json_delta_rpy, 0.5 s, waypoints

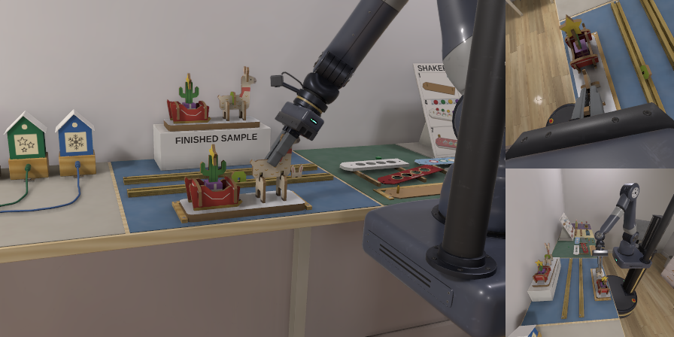R 378 256 103, 0 57 -82, 100 0 0, 6. Base. Camera -540 629 371, 90 -32 -28, -33 -94 3

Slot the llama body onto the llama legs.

{"arm": {"position": {"x": -0.6, "y": -0.5, "z": -23.7}, "rotation": {"roll": 0.1, "pitch": 0.1, "yaw": -0.4}, "grip": 0.00}, "base": {"forward": 0.1, "left": 0.3, "turn_left": 0.1}}
